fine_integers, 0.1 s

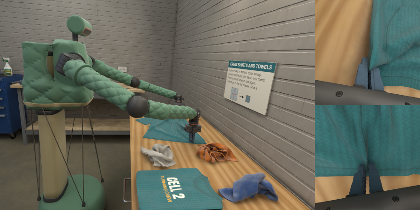R 916 -284 815, 0 0 -100, 100 -1 0, 8. L 996 322 834, 0 -71 -71, -100 1 -1, 2. Base. Camera 443 -1503 1387, 16 96 -24, 99 -15 7
91558,-28405,81530,22282,22114,74,756,99552,32204,83390,17490,-17706,7316,248,0,0,0

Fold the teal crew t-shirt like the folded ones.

91561,-28425,81463,22276,22110,86,256,99569,32207,83398,17488,-17701,7319,0,-3,-2,-3
